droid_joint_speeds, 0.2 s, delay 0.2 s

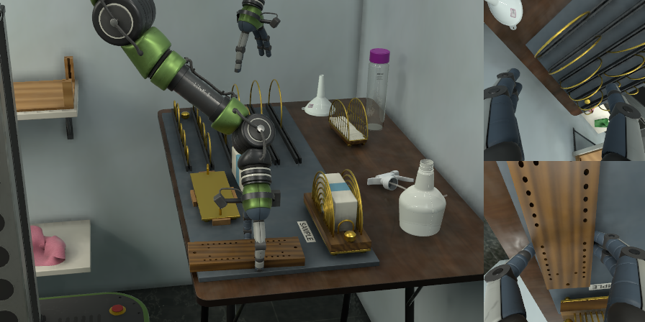R joints 22 16 39 -50 -52 -77, 446 -438 29, 0 0 -100, 6 100 0, 82, tips 0 -51 146, 12 48 147, -12 48 147. L joints 15 29 49 22 -109 35, 570 307 189, 4 2 -100, -66 -75 -3, 126, tips 0 75 145, 12 -74 147, -12 -74 147. Torso joints 840. Base. Camera 180 -1815 888, 15 89 -43, 99 -17 1

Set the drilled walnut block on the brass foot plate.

[0.00, -0.10, 0.26, 0.09, -0.10, -0.15, 0.49, 0.000, 0.022, -0.008, 0.000, -0.027, -0.005, 0.000, -0.029, -0.005, 0.00, 0.00, 0.00, 0.00, 0.00, 0.00, 0.00, 0.000, 0.000, 0.000, 0.000, 0.000, 0.000, 0.000, 0.000, 0.000, 0.000, 0.000, 0.000, 0.00]
